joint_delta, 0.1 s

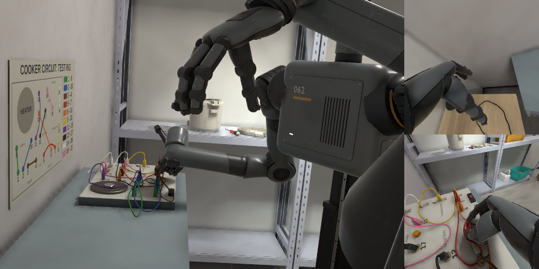R joints -29 12 32 114 -18 -90 141, 174 -665 56, 33 -52 -79, -92 -36 -15, 8, tips 18 29 124, 25 63 124, 6 44 75, -13 41 67. L joints 63 71 -31 124 71 -97 60, 547 185 416, 0 0 -100, -100 0 0, 96, tips 17 13 122, 29 -106 123, 6 -107 125, -18 -107 121. Torso joints 733. Base. Camera 878 640 468, -55 -82 -17, -84 54 8

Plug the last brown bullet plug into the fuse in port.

R499505501507506492497499t499501500i500500500m500500500r500500500 L500500500499500500499500 B500500500
